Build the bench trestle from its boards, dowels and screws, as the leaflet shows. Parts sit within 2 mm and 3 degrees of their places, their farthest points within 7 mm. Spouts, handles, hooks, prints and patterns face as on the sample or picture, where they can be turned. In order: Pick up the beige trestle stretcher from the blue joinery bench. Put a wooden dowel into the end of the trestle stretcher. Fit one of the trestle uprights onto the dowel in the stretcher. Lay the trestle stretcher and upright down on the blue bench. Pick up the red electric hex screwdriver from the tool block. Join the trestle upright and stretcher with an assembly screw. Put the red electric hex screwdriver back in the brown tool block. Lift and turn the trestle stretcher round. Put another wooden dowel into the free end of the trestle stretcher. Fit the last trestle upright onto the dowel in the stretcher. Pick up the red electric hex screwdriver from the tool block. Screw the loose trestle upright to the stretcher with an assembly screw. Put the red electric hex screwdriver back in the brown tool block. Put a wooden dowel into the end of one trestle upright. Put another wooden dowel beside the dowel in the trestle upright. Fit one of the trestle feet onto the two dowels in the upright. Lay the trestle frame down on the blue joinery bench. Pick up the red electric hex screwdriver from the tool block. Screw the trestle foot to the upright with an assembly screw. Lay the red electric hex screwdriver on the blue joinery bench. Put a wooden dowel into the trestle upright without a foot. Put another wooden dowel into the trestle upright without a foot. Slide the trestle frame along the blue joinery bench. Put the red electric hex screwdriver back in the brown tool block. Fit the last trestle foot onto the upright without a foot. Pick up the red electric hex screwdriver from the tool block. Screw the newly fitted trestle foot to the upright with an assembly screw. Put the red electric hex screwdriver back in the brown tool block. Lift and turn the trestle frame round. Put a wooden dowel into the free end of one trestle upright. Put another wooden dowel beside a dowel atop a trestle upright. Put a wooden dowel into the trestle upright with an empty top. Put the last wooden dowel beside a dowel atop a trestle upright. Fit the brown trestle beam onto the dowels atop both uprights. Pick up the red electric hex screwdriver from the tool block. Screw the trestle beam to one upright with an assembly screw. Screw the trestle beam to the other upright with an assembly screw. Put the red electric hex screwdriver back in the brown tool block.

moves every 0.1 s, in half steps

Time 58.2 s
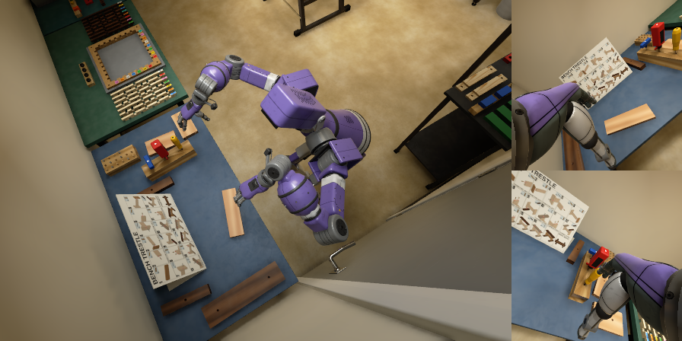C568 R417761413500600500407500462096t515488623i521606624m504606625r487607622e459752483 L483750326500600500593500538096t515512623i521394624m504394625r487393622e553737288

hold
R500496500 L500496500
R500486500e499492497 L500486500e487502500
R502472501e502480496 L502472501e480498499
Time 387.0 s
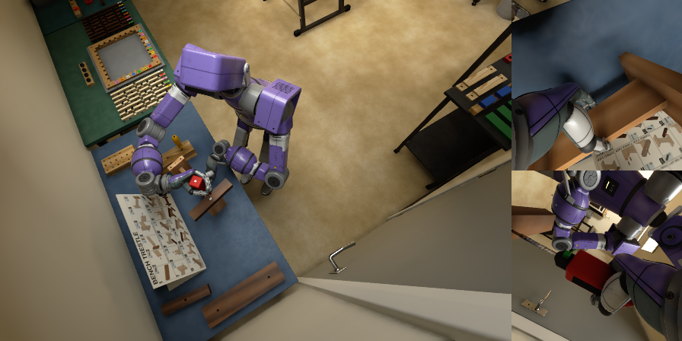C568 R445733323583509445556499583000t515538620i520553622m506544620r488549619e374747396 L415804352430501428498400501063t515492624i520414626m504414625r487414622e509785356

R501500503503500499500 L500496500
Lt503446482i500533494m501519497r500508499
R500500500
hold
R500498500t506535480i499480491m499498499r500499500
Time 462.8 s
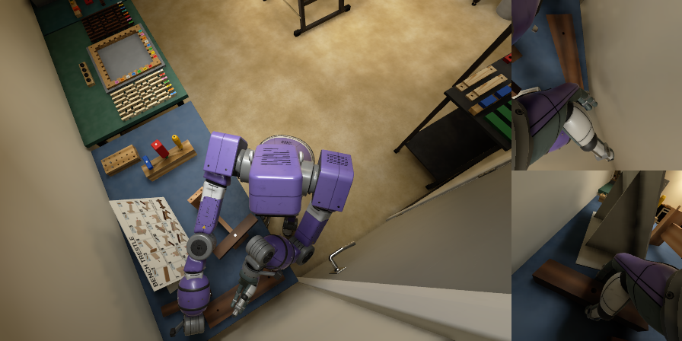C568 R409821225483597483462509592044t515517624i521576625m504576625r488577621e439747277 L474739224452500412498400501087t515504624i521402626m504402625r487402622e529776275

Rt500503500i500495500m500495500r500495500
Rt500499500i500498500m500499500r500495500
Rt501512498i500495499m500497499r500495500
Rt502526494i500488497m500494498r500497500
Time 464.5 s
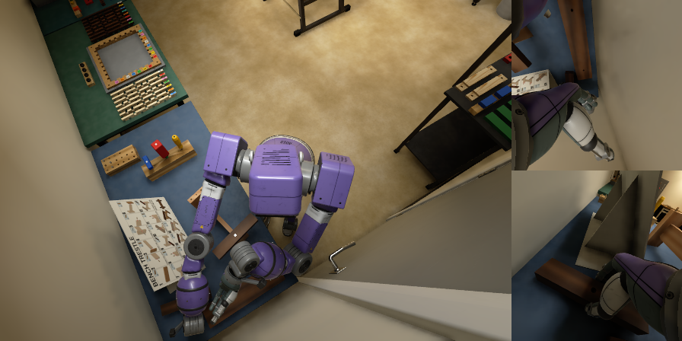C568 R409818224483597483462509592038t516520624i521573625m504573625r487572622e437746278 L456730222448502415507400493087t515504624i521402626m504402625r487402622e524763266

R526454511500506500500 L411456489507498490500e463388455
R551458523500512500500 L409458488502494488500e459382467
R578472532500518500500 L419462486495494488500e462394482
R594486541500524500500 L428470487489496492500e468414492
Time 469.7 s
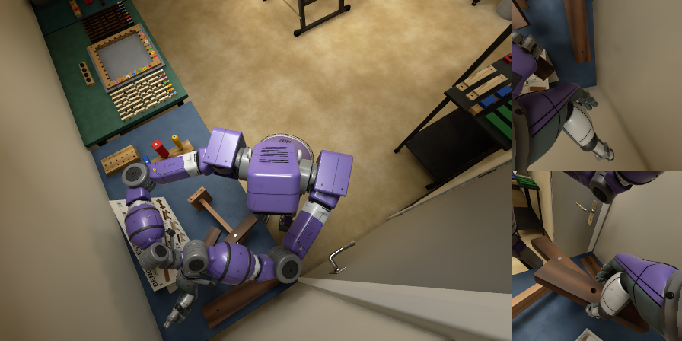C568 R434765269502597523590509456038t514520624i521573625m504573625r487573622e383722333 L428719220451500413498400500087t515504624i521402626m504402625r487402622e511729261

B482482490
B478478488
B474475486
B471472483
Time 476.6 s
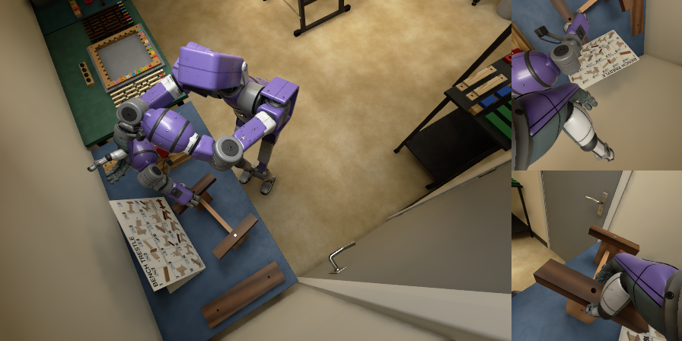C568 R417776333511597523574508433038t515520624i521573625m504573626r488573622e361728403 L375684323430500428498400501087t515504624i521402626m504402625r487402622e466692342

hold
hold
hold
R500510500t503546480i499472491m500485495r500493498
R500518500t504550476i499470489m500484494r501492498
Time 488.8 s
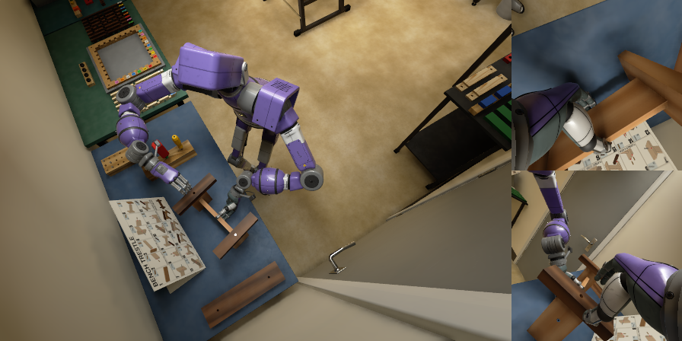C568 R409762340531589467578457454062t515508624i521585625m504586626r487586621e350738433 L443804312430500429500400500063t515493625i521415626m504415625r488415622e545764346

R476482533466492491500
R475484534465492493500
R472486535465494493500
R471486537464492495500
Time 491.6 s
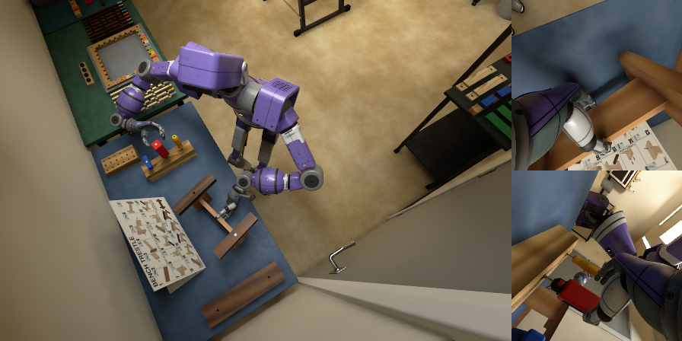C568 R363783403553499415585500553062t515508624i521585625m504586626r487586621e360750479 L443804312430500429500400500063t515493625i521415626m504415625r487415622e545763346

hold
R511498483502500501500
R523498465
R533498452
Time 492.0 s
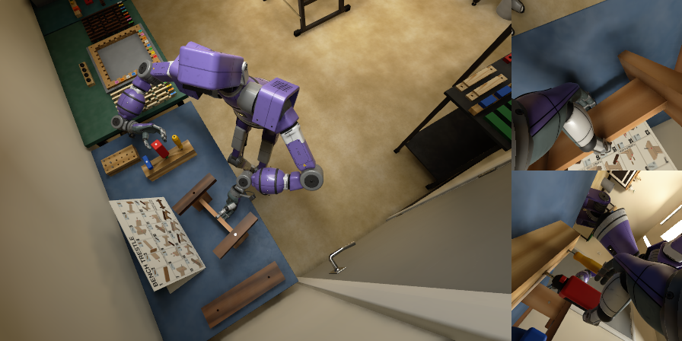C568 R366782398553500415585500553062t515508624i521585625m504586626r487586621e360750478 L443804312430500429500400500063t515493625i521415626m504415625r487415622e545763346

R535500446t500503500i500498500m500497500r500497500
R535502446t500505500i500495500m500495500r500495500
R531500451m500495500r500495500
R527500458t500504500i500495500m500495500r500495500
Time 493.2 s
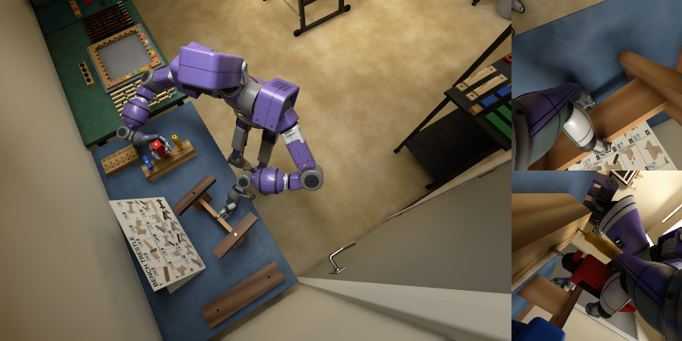C568 R375782384553500415585500553031t515522624i521568626m504567626r488570621e361758472 L443804312430500429500400500063t515493625i521415626m504415625r487415622e545763346

Rt500505500i500494500m500494500r500496500
Rt500505500i500494500m500494500r500496500
Rt500505500i500494500m500494500r500496500
Rt500505500i500494500m500494500r500496500
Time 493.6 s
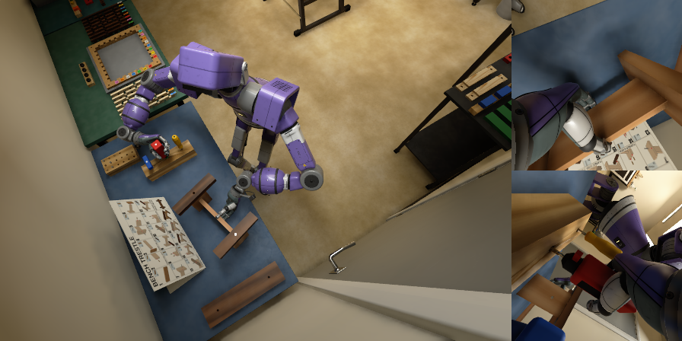C568 R375782384553500415585500553020t515526625i521562626m504560626r488566621e361758472 L443804312430500429500400500063t515493625i521415626m504415625r487415622e545763346

Rt500499500i500500499m500494500r500496500
Rm500494500r500496500
Rm500494500r500496500
Rt500509498i500494499m500499498r500492500
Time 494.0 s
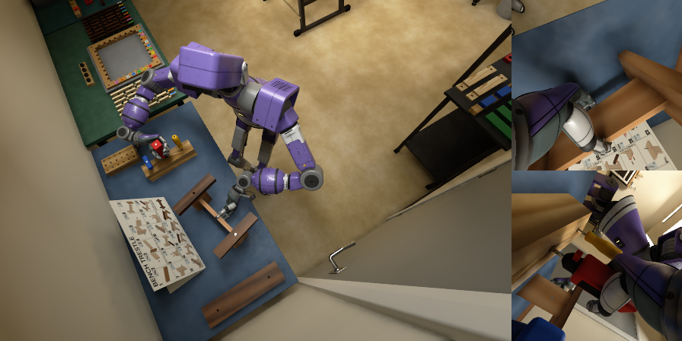C568 R375782384553500415585500553017t515526625i521562625m504552626r488560621e361758472 L443804312430500429500400500063t515493625i521415626m504415625r487415622e545763346

Rt501517496i500490498m500499498r500491500 Lt504450486
Rt501521494i499487497m500498497
Rt501515496r500497499
Rr501496498
Ri500489496
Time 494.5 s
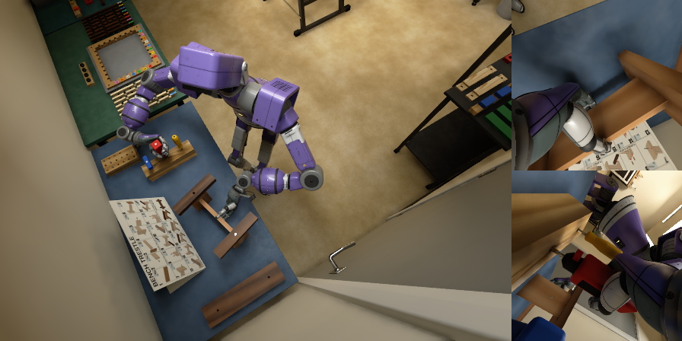C568 R375782384553500415585500553007t515532623i521559625m504550623r488554621e361758472 L443804312430500429500400500063t515493625i521415626m504415625r487415622e545763346

R500496500r501498499
R501478498
R501454498i499492498
R500430500
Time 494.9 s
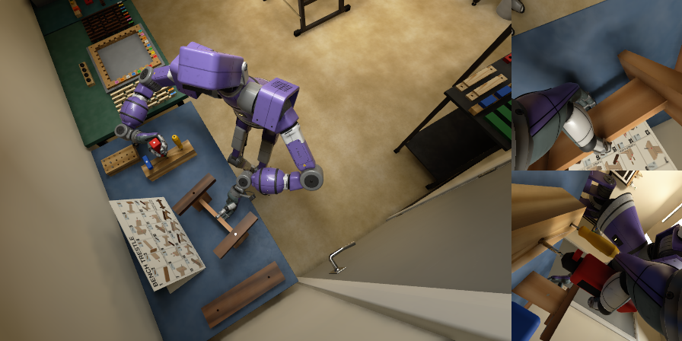C568 R375776384553500415585500553007t516532623i521558624m504550622r488554621e360756473 L443804312430500429500400500063t515493625i521415626m504415625r487415622e545763346

R497418501
R489410499502504501500i499489497r500499500
R479412498500508500500
R453420495500518500500
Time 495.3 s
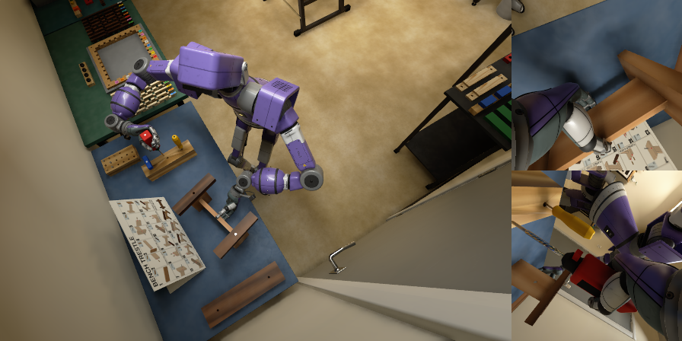C568 R372758383549500413587500549007t516532623i521559625m504550622r488555621e357745477 L443804312430500429500400500063t515493625i521415626m504415625r487415622e545763346

R429430494500528500500e488434518
R411442493500534500500e491436518
R404454492500536500500e495448513
R403464491498538499500e496464507
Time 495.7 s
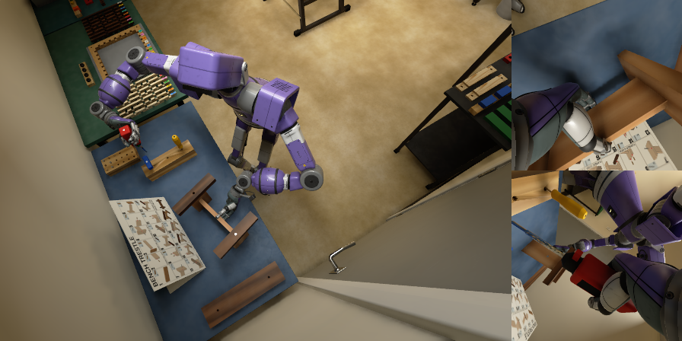C568 R351746382526500403597500526007t516532623i521559625m504550622r488555621e355732480 L443804312430500429500400500063t515493625i521415626m504415625r487415622e545764346

R404474490498538499500e498478504
R402488489500538500500
R402494489500538500500
R400504488500538500500
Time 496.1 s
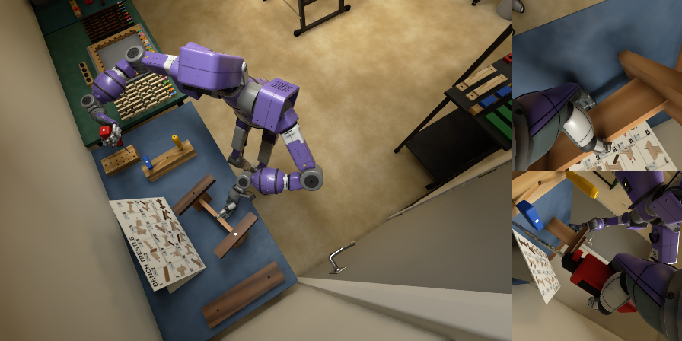C568 R332743380502499400600500502007t516532623i521559625m504550622r488555621e354731480 L443804312430500429500400500063t515493625i521415626m504415625r487415622e545764346

R400514488500538500500
R398524487500540500500
R400532488502540501500
R405544488503538499500
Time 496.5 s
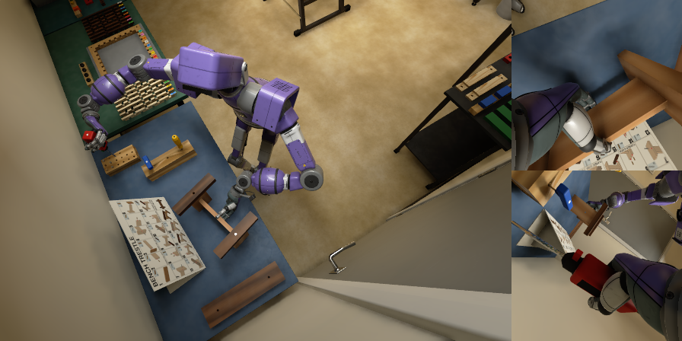C568 R307749377471499404596500471007t516532623i521559625m504550622r488555621e354739475 L443804312430500428500400500063t515493625i521415626m504415625r487415622e545764346

R412556487501534498500
R422566488500530500500
R436570489502526501500
R463562494502516501500
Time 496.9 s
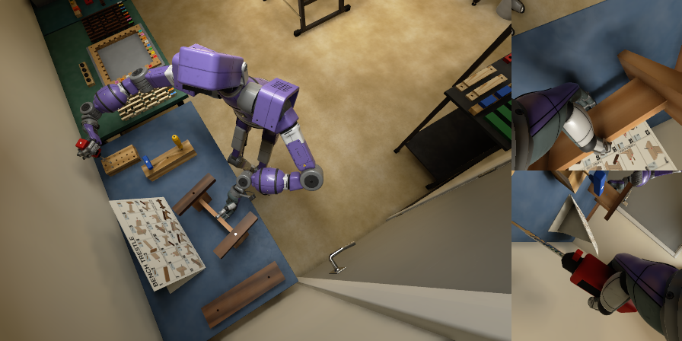C568 R291762376452499412588499452007t516532623i521559625m504550622r488555621e354748466 L443804312430500428500400500063t515493625i521415626m504415625r487415622e545764346

R487550495
R498528499t500513496i500489496r500498499
hold
R503500499503502499500
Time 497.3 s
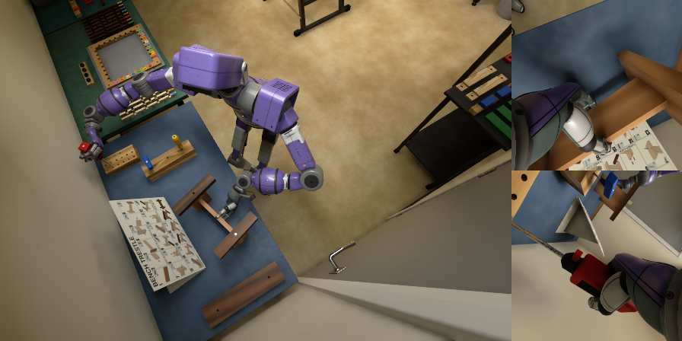C568 R290768375451499413587500451006t515532623i522557624m504550622r488554621e355751462 L443804312430500429500400500063t515493625i521415626m504415625r487415622e545764346

hold
R500498500501500498500
hold
hold
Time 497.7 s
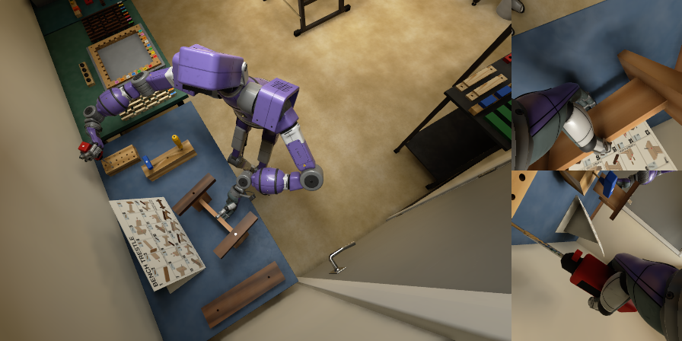C568 R290767375451500413587499451006t515532623i522557624m504550622r488554621e355751463 L443804312430500428500400500063t515493625i521415626m504415625r487415622e545764346

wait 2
R502502496
R504506493
R505508491
R504506493
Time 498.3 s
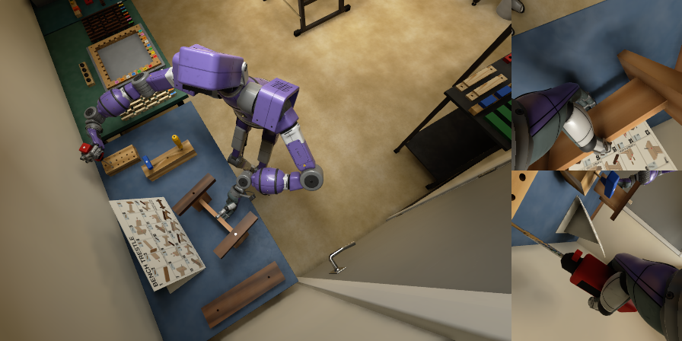C568 R290769374451500413587499451006t515532623i522557624m504550622r488554621e355752462 L443804312430500428500400500063t515493625i521415626m504415625r487415622e545764346

R503502495
hold
R500502500
R500506500
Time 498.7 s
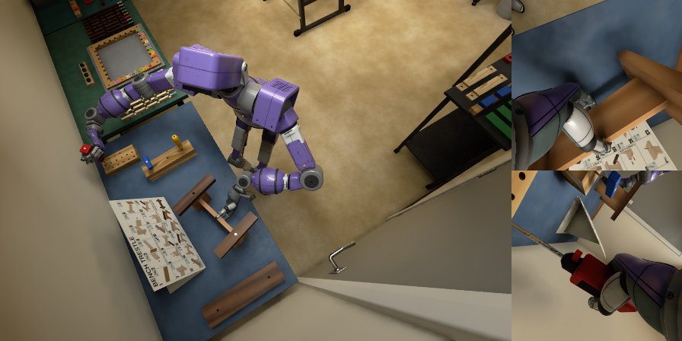C568 R291769374451500413587499451006t515532623i522557624m504550622r488554621e355752462 L443804312430500428500400500063t515493625i521415626m504415625r487415622e545764346

R500510500t501513497r500498499
R500510500
hold
hold
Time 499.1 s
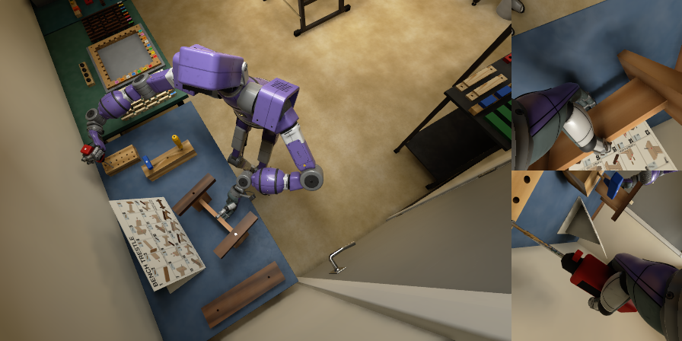C568 R291771374451500413587499451007t515532623i522557624m504550622r488554621e355753461 L443804312430500428500400500063t515493625i521415626m504415625r487415622e545764346

hold
R500492500
R500478500
R500464500
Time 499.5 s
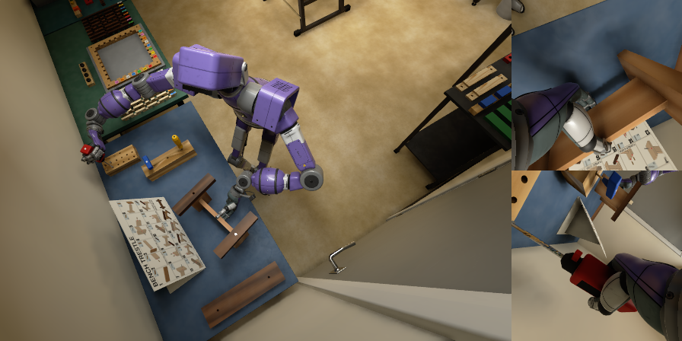C568 R291769373451500413587499451007t515532623i522557624m504550622r488554620e355752462 L443804312430500428500400500063t515494625i521415626m504415625r487415622e545764346

R500456500
R502446501
R504438500
R522438493500496500500
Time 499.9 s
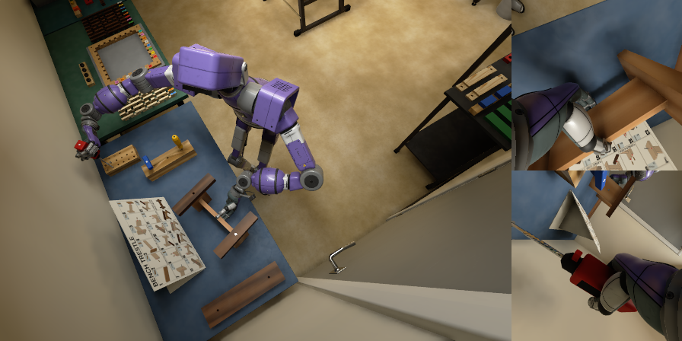C568 R291759374451500413587499451007t515532623i522557624m504550622r488554620e354747466 L443804312430500428500400500063t515493625i521415626m504415625r487415622e545764346

R546442486500490500500
R575454479500486500500t502514496
R595462474500482500500
R604468471501480498500
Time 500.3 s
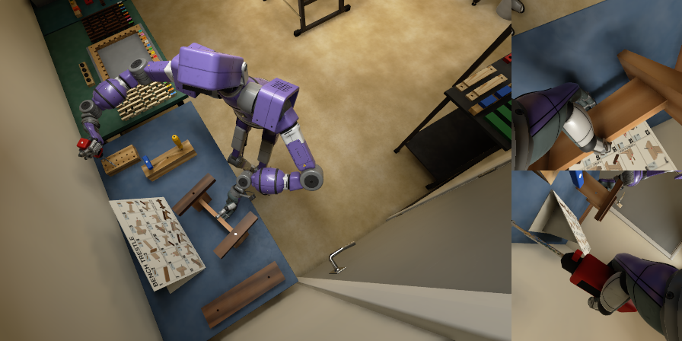C568 R306748369459500409591499459006t516532623i522557624m504550622r488554620e354741474 L443804312430500428500400500063t515493625i521415626m504415625r487415622e545764346

R602470470500480500500
R605470469500478500500
R605470469500478500500
R604468471500480500500
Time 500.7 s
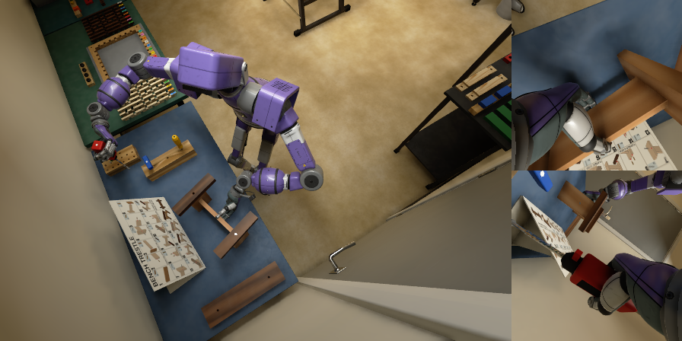C568 R328742362473499404596499473006t516532623i522557624m504550622r488554620e354737478 L443804312430500428500400500063t515493625i521415626m504415625r487415622e545764346

R604470471501480498500
R602470470501478498500
R602470470500478500500
R604470471500480500500 Lt505450486i500528495m499516497
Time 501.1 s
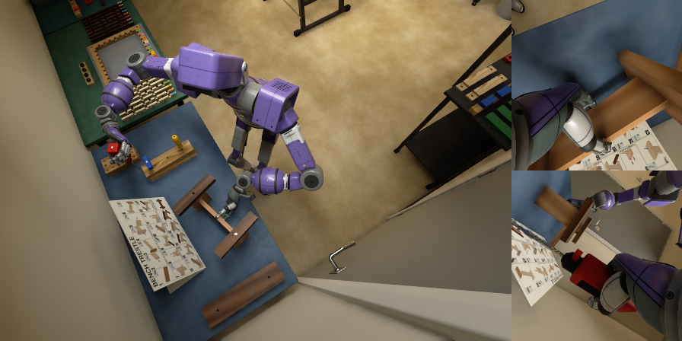C568 R351736356487499401599499487006t516532623i522557624m504550622r488554620e354736476 L443804312430500428500400500063t515493625i521415626m504415625r487415622e545764346

R605468469501480498500t501512497
R605468469501480498500
R603470469502480501500
R603470469502480501500
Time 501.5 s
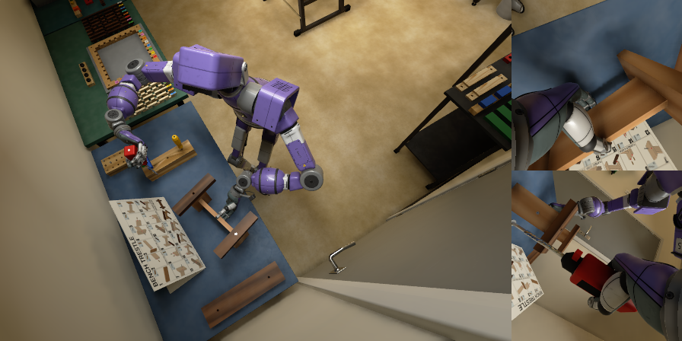C568 R373730349501500400600498501007t516532623i522557624m504550622r488554620e352739468 L443804312430500428500400500063t515493625i521415625m503415625r487415622e545764346

R603468469501478498500
R605470469501478498500
R603470469500480500500
R597472470500482500500
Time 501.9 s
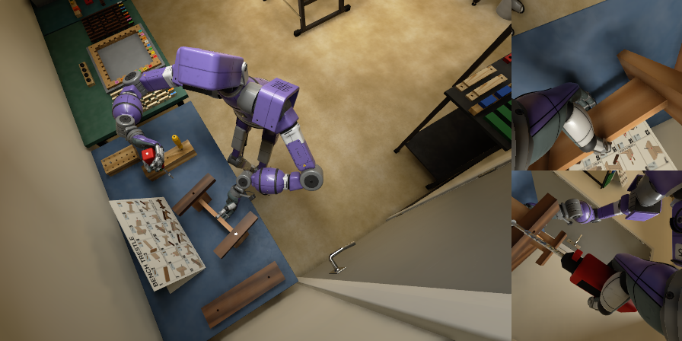C568 R397723342517499401599498517007t516532623i522557624m504550622r488554620e350743453 L443804312430500428500400500063t515493625i521415625m503415625r487415622e545764346

R587474473501482498500
R568480479500486500500
R547486484502490501500
R524492493
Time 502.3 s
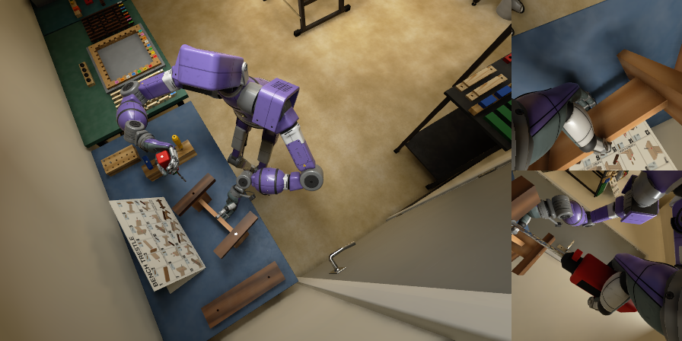C568 R411719338526499403597498526007t516532623i522557624m504550622r488554620e350742441 L443804312430500428500400500063t515494625i521415625m503415625r487415622e545764346

hold
R500498500500500500500
hold
hold
hold
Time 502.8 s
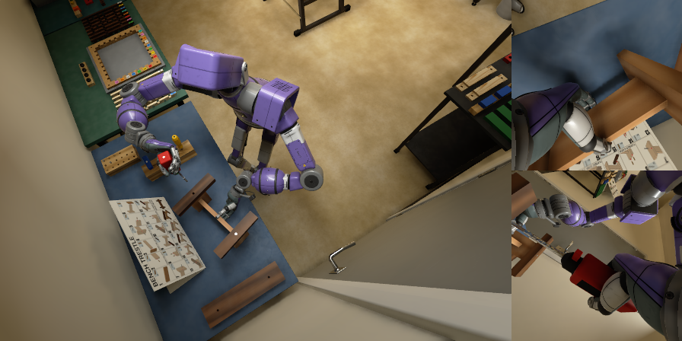C568 R413719337527500404596498527007t516532623i522557624m504550622r488554620e350742439 L443804312430500428500400500063t515494625i521415625m503415625r487415622e545764346

R508500484t500513497i499490497
R521502466
R528502451
R530504448501500503500
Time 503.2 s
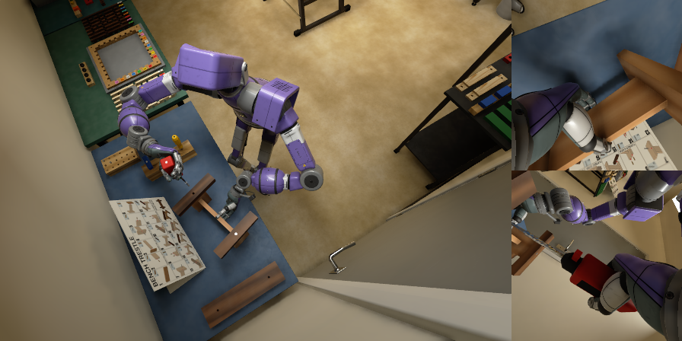C568 R417719331528500404596498528007t516532623i522558624m504550622r488554620e352742432 L443804312430500428500400500063t515493625i521415625m503415625r487415622e545764346

R524510459
R516516474
R507520490
R501518498
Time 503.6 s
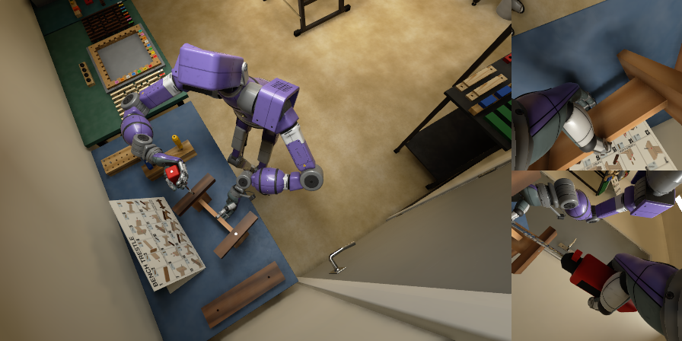C568 R420722324527500404596499527007t515532623i522558624m504550622r488554620e354744426 L443804312430500428500400500063t515494625i521415625m503415625r487415621e545764346

R499512502
hold
hold
hold
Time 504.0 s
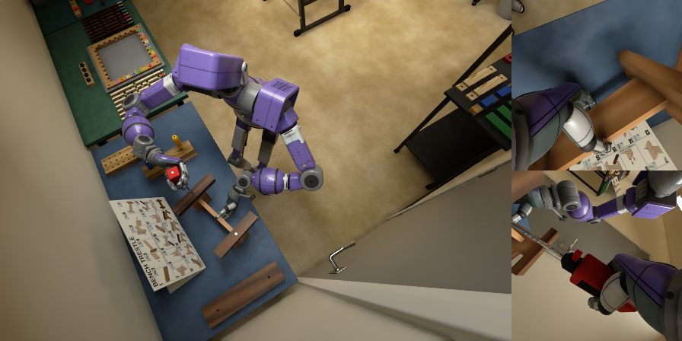C568 R420724325527500404596499527007t515532623i522558624m504550622r488554620e354745426 L443804312430500428500400500063t515494625i521415625m503415625r487415621e545764346

R500512500t503526490i498482492m500497498r501497499 L502506501t504446483i500531494m501517496r500508500
R500528500t506541479i498473486m501492496r501495498 L502510501m501518496
R500532500t506543476i498472485m501492495r501494497 L502514501t504445483
R501528498t506539478r500494497 L502516501m500516497
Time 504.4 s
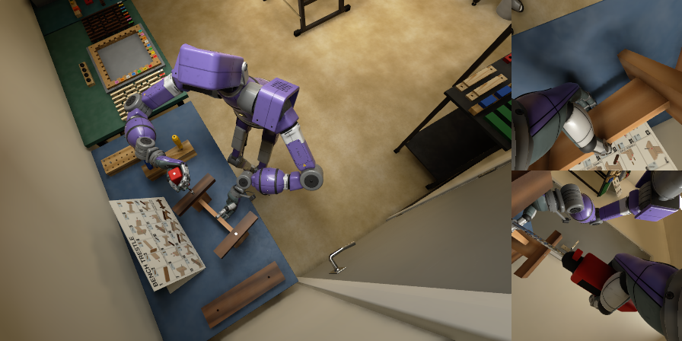C568 R420729325527500404596499527000t516537621i521553621m505544619r488552619e355748427 L442805312430499429500400501063t515496624i522418625m504417625r487417622e545764347

R499522497t505538479i499476488m500497498 Li499528495m500514497r500507499
R499518497i499477489m500498499r500496499
R499518497
R499520497
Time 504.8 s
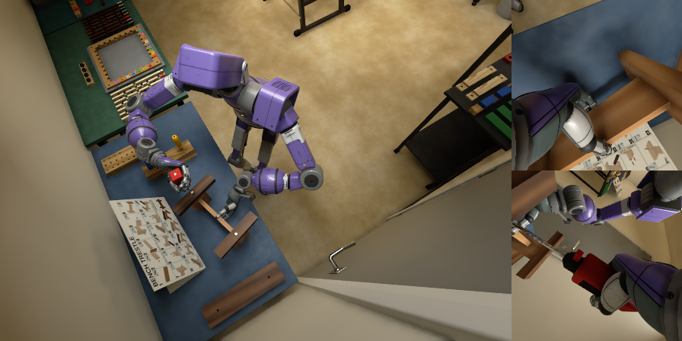C568 R420731325527500404596499527000t514537621i520553621m505545619r488552619e355749428 L443805312430499429500400501063t515497624i521419626m504418625r487418622e545764347

R499520497
R499520497t508539476i500479491m500497499r501498499
R499520497
R499520497
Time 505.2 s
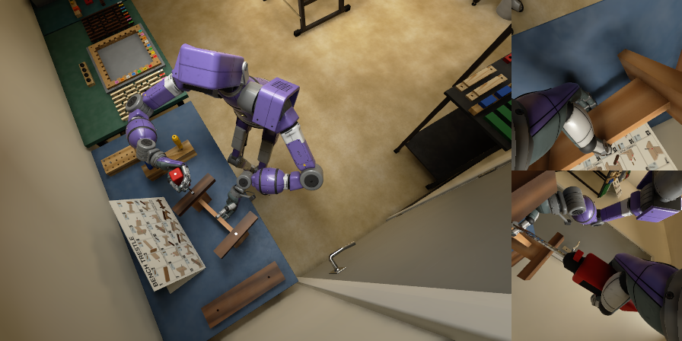C568 R420731325528500404596499528000t514538621i520554622m505545620r488552619e355749428 L443805312430499429500400501063t515497624i521419626m504418625r487418622e545764347

R499520497
R499520497
R499520497
R499520497
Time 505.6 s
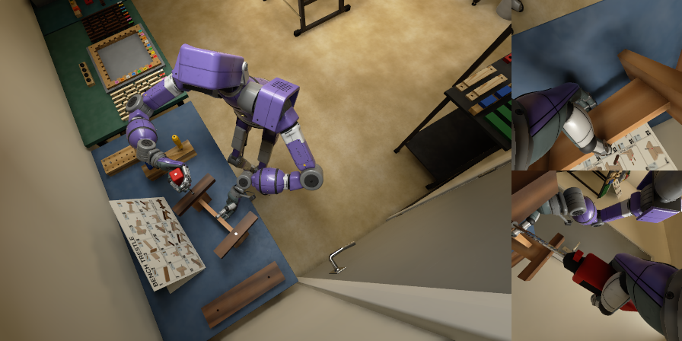C568 R421732325528501404596499528000t513538621i520554622m505545620r488552619e355749427 L443805312430499429500400501063t515497624i521419626m504418625r487418622e545764347

R497520496
R496520498
hold
R499518497
